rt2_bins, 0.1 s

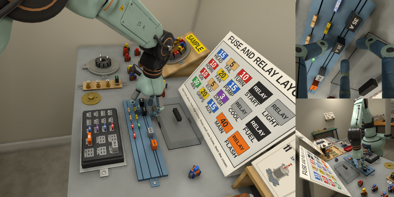R 504 279 40, 0 0 -100, 100 -10 0, 44, tips 0 -30 147, 26 15 146, -26 15 146. Base. Camera 311 -172 520, 29 69 -66, 95 -31 9

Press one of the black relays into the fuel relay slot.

0 128 128 128 128 128 128 181 128 130 128 126 127 128 130 126 128 128 128 128
